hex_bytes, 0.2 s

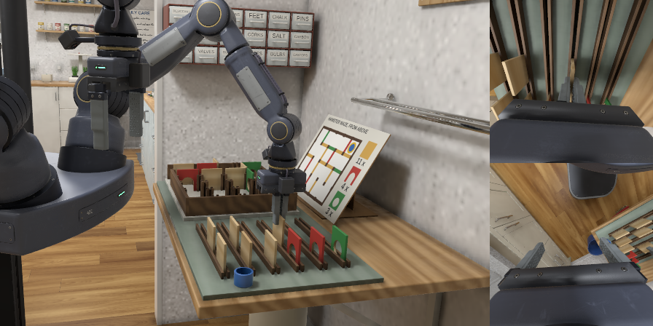R -193 141 773, 0 100 0, 22 0 98, 110. L 99 402 1147, 0 100 0, 96 0 27, 5. Base. Camera 1265, 1 22 97, 100 -4 0

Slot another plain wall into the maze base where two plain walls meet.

80080080080080080000082A7F1647800800800FFF800800800
